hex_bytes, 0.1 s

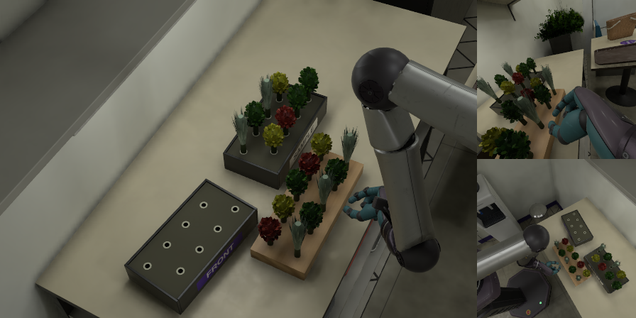R 176 1154 785, -69 60 40, 50 0 86, 3, tips 16 32 122, 17 57 122, 6 43 73, -10 40 65, -21 39 59. Base. Camera 1257, -5 78 62, 100 6 0

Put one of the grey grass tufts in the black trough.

800800800800800800D14800800800800800800800800800800800800800800800800800800
